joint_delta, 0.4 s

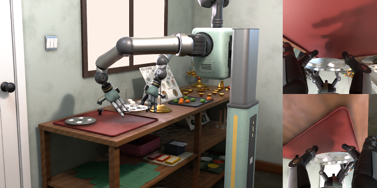R joints 94 6 -116 108 -40 -21 35, 439 141 76, 22 43 -88, -87 49 2, 65, tips 0 -42 145, 23 96 135, 0 41 147, -23 96 135. L joints 92 48 -114 80 -67 34 -87, 518 280 74, -25 -41 -88, 87 -50 -1, 65, tips 0 43 145, 23 -100 132, 0 -40 146, -23 -98 133. Torso joints 730. Base. Camera -713 1893 532, 55 -82 -17, -83 -56 0

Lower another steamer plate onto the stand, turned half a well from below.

R563569509505502608425497t500500500i500505496m500498500r500505496 L531480536504474505579497t500498500i500499499m500501500r500498498 T501 B500500500
